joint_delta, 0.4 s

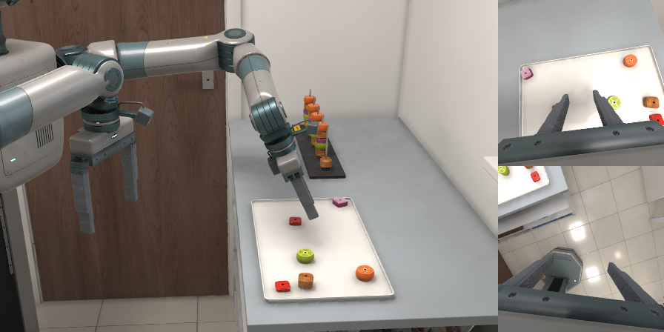R joints 107 44 -87 121 -72 96 -101, 486 -192 1075, 0 0 -100, 0 -100 0, 128. L joints 97 37 -106 96 -110 77 91, 730 261 915, 36 19 -91, 47 -89 -1, 56. Torso joints 673. Base. Camera 1161 -1058 1644, -37 83 -41, 91 41 0

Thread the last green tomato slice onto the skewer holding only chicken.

R501500501500501500500500 L466382500418493496544500 T499 B500500500
